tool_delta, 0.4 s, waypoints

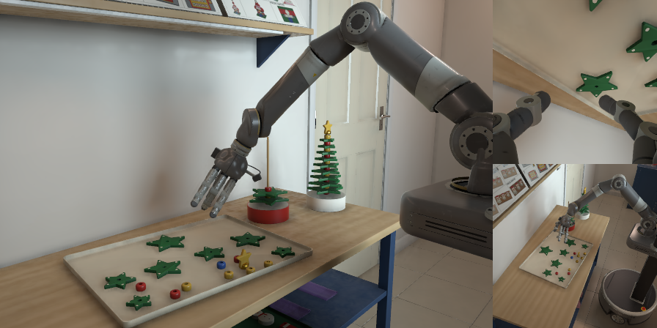R -120 354 1228, -53 85 4, -7 0 -100, 65, tips 0 -45 176, 30 124 157, 0 43 178, -30 122 159. Base. Camera 482, 0 20 98, 100 1 0

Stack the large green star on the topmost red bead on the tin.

R445553574489496482501t500500500i500500500m500500500r500503497 B500500500
